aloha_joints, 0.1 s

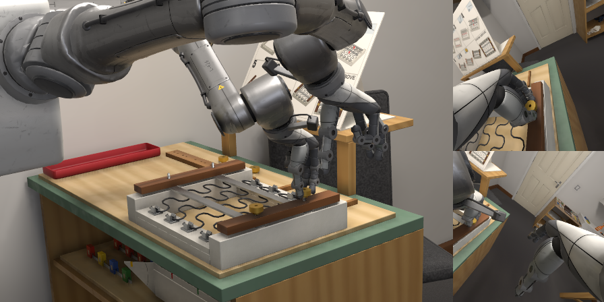R joints 54 103 -60 122 -108 48 -133, 505 -396 235, 0 0 -100, 100 -1 0, 104, tips 9 -10 133, 26 112 135, 7 113 135, -11 43 72. L joints 97 2 -102 87 64 -85 137, 580 -194 117, 1 -1 -100, -91 -42 0, 19, tips 15 -31 134, 26 -66 136, 7 -66 135, -12 -47 60. Torso joints 751. Base. Camera -353 -1279 592, 55 79 -26, 81 -58 -5
[1.692, 0.030, -1.775, 1.526, 1.124, -1.484, 2.395, 0.18, 0.015, -0.031, 0.134, 0.026, -0.066, 0.136, 0.007, -0.066, 0.135, -0.012, -0.047, 0.060, 0.947, 1.792, -1.042, 2.122, -1.882, 0.841, -2.323, 1.00, 0.009, -0.010, 0.133, 0.026, 0.112, 0.135, 0.007, 0.113, 0.135, -0.011, 0.043, 0.072, 0.751, 0.000, 0.000, 0.000]

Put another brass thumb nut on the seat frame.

[1.693, 0.031, -1.775, 1.527, 1.124, -1.484, 2.395, 0.04, 0.015, -0.047, 0.129, 0.023, -0.055, 0.132, 0.007, -0.061, 0.133, -0.012, -0.047, 0.060, 0.947, 1.792, -1.042, 2.122, -1.882, 0.841, -2.322, 1.00, 0.009, -0.010, 0.133, 0.026, 0.112, 0.135, 0.007, 0.113, 0.135, -0.011, 0.043, 0.072, 0.751, 0.000, 0.000, 0.000]
